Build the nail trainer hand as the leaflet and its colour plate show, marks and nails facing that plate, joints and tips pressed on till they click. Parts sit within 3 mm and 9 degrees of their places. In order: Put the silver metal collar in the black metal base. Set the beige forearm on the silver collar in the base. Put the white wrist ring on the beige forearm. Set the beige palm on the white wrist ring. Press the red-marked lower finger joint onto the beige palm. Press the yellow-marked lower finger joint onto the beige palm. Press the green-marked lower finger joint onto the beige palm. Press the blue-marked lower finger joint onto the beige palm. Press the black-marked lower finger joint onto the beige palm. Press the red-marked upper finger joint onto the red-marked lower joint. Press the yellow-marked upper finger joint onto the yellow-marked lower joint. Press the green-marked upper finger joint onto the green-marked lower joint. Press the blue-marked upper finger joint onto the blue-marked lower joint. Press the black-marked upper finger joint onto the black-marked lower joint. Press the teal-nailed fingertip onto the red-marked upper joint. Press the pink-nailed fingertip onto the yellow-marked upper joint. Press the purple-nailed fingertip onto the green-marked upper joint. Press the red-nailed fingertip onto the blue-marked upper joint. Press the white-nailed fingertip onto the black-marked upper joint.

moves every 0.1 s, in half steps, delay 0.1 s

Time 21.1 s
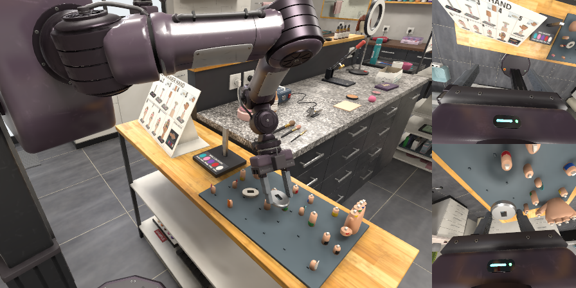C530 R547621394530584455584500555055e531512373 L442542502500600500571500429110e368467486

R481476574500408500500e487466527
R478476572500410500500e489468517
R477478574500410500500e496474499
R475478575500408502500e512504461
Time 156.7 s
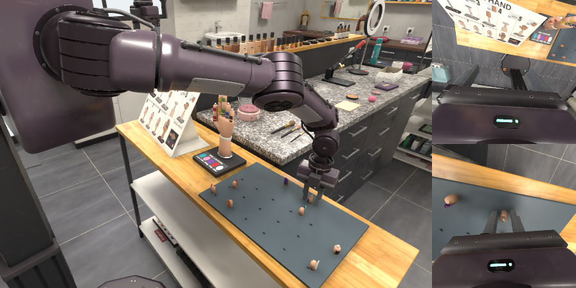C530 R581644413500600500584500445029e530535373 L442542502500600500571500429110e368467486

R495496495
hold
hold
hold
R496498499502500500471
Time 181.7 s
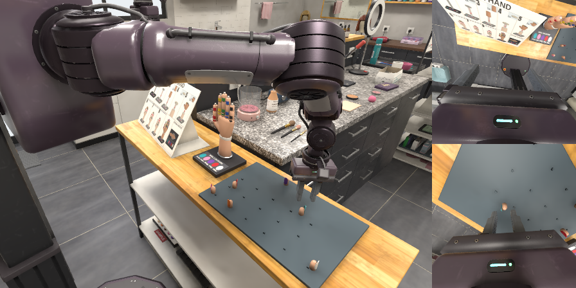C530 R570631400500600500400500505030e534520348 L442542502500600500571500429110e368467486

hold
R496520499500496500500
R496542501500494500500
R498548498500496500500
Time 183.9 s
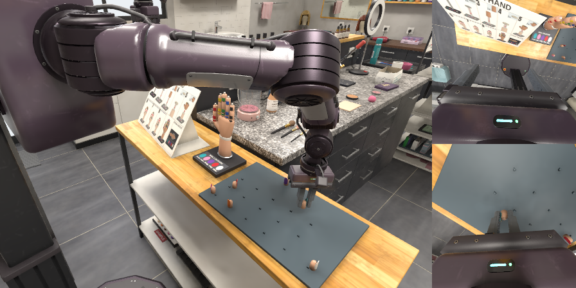C530 R570631400500600500400500502016e534519347 L442542502500600500571500429110e368467486

R487378515500512500500
R470394535498528500500e497456507
R451416561498548500500
R440434582498562500500
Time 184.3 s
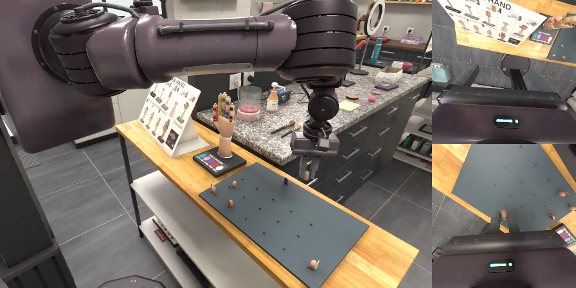C530 R565607406500600501402500518016e533510345 L442542502500600500571500429110e368467486

R433444590500568500500e501478561
R429450590500572500500e496468568
R429450588500572502500e490462578
R430450586500572502500e483458583
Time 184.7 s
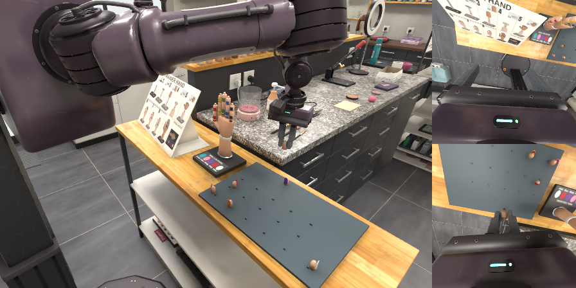C530 R551595426500600500424500565016e532503359 L442542503500600500571500429110e368467486

R433448588500572500500e475456587
R433448588500572500500e469456584
R433450588500572500500e461458586
R433450588500572500500e455466587
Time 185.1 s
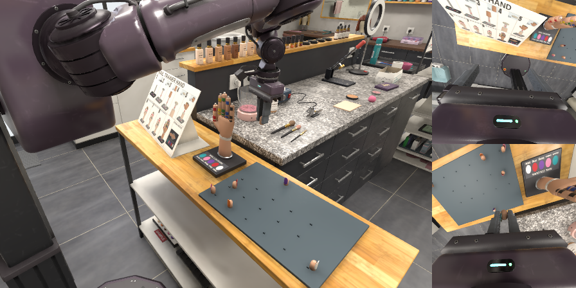C530 R536584446500600500469500595016e526493376 L442542502500600500571500429110e368467486

R433450588500572500500e449472586
R431452588500572500500e438474586
R431456588502574500500e431478588
R431466590502574500500e426492587
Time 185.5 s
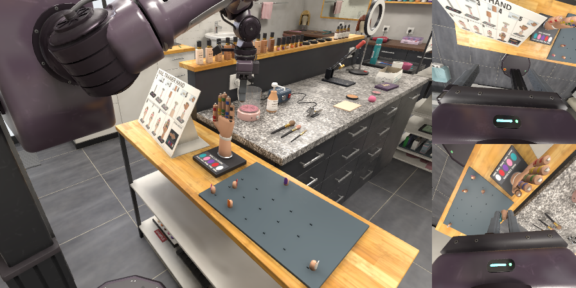C530 R521573466500600500523500597016e513487395 L442542503500600500571500429110e368467486

R431480590500574500500e417508591
R437494581500568500500e420524584
R446504566502556500500e427530570
R464516544502540500500e447530548
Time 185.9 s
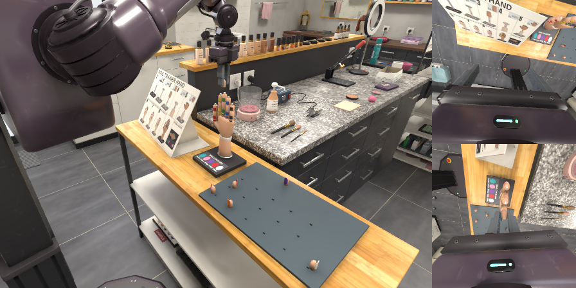C530 R507570485500600499569500572016e496490412 L442542503500600500571500429110e368467486

R484524520502520500500e473528528
R495522503502508500500e489522517
hold
hold
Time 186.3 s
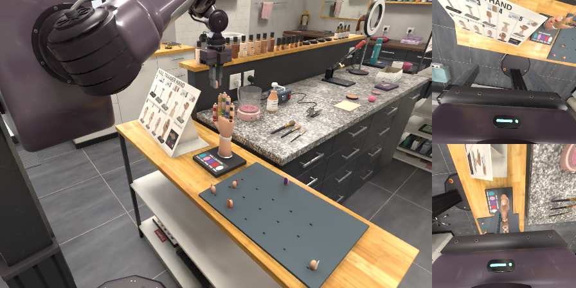C530 R504575491500600500579500561016e493493415 L442542503500600500571500429110e368467486

hold
hold
hold
R501500494
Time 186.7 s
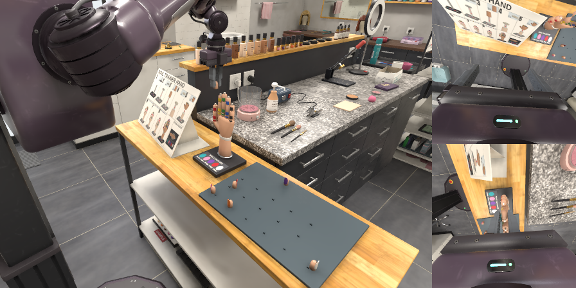C530 R503574491500600500579500561016e493493415 L442542503500600500571500429110e368467486

R502500489
hold
hold
hold
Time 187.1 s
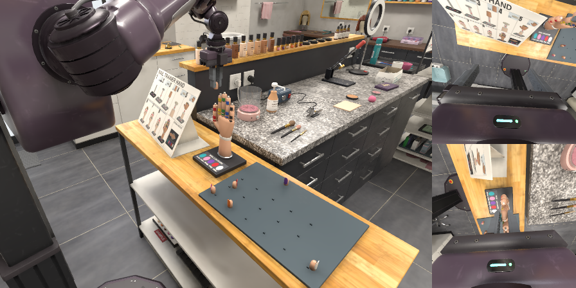C530 R504575490500600500579500561016e494493414 L442542503500600500571500429110e368467486

hold
R499516496500498500500
R499534496
R499540496
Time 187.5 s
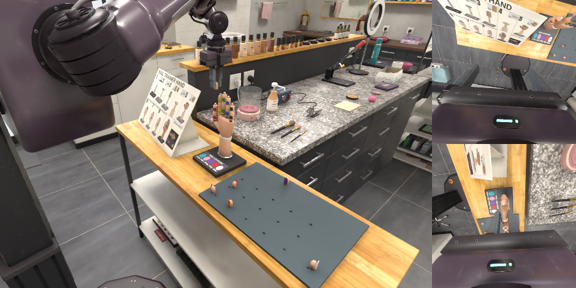C530 R503577490500600500579500562016e494495415 L442542503500600500571500429110e368467486

R499538496
R499534496500498500500
R499528494
R499520494
